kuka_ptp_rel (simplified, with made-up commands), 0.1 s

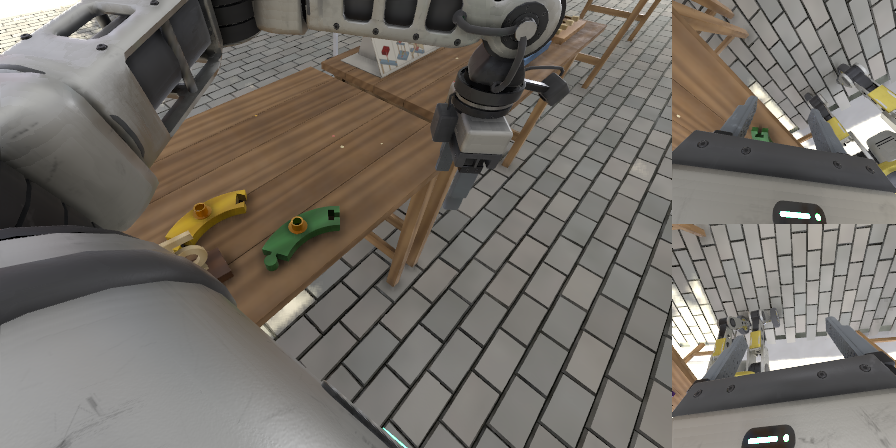R joints -6 104 31 121 -65 103 -142, 306 -351 286, 0 0 -100, 0 -100 0, 110. L joints 98 31 -96 97 -83 88 8, 451 104 158, 0 0 -100, -84 -54 0, 72. Torso joints 388. Base. Head 37 52. Camera 101 46 455, 49 38 -79, 61 -80 0

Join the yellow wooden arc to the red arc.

SET_base({forward -25.9, left 0.0, turn_left 0.04})
